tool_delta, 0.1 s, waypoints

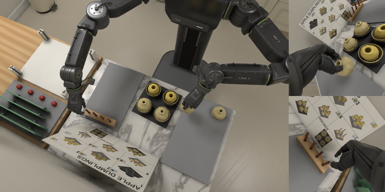R -336 906 300, 0 100 0, -10 0 -100, 9, tips 13 24 104, 13 55 106, 6 36 62, -9 34 55, -18 33 50. L 158 895 318, 1 100 0, 71 0 70, 16, tips 12 -25 105, 20 -52 105, 6 -54 105, -8 -36 48, -18 -34 44. Base. Camera 1017, -5 93 37, 100 5 0

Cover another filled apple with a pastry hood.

R499500500500500499501t500500500i500500500m500500500r500500499l500500499 L541495499500500501486t501494498i499503499m500503499r500500500l500500500 B501501500
